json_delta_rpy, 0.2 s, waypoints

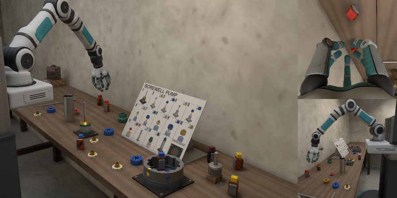R 699 202 143, 29 5 -96, -13 99 1, 34, tips 0 -25 146, 24 -8 147, 15 21 147, -15 20 147, -24 -8 146. Base. Camera -536 -1321 638, 71 65 -28, 68 -73 2

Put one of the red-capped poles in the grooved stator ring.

{"arm": {"position": {"x": 15.3, "y": 41.4, "z": -14.1}, "rotation": {"roll": -2.1, "pitch": 6.8, "yaw": 1.1}, "grip": 0.21, "thumb": {"thumb_x": 0.0, "thumb_y": 0.5, "thumb_z": -0.3}, "index": {"index_x": -0.1, "index_y": 0.1, "index_z": 0.0}, "middle": {"middle_x": -0.1, "middle_y": -0.6, "middle_z": -0.2}, "ring": {"ring_x": 0.0, "ring_y": 0.2, "ring_z": -0.4}, "little": {"little_x": 0.5, "little_y": -0.2, "little_z": 0.0}}}
